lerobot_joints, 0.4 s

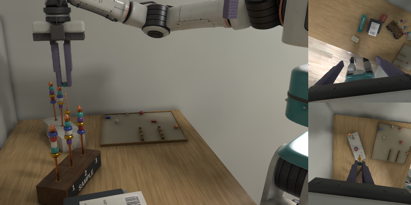R joints 56 72 -29 66 -112 111 -73, 417 -624 200, 0 0 -100, -85 53 0, 15. L joints 130 2 -92 77 -50 98 -103, 369 -51 403, 0 0 -100, 0 -100 0, 128. Torso joints 382. Base. Camera 770 158 416, -63 -71 -32, -75 66 0
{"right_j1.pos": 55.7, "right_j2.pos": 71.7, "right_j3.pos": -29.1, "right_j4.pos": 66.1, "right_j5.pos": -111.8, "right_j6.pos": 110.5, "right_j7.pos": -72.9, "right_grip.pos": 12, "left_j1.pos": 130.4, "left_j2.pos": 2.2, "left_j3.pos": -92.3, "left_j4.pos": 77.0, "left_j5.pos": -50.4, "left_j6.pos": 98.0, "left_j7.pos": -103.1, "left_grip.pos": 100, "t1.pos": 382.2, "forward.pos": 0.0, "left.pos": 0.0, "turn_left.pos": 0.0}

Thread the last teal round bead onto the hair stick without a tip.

{"right_j1.pos": 54.2, "right_j2.pos": 71.6, "right_j3.pos": -29.2, "right_j4.pos": 66.5, "right_j5.pos": -111.2, "right_j6.pos": 109.1, "right_j7.pos": -72.3, "right_grip.pos": 8, "left_j1.pos": 130.4, "left_j2.pos": 2.2, "left_j3.pos": -92.3, "left_j4.pos": 77.0, "left_j5.pos": -50.4, "left_j6.pos": 98.0, "left_j7.pos": -103.1, "left_grip.pos": 100, "t1.pos": 382.2, "forward.pos": 0.0, "left.pos": 0.0, "turn_left.pos": 0.0}
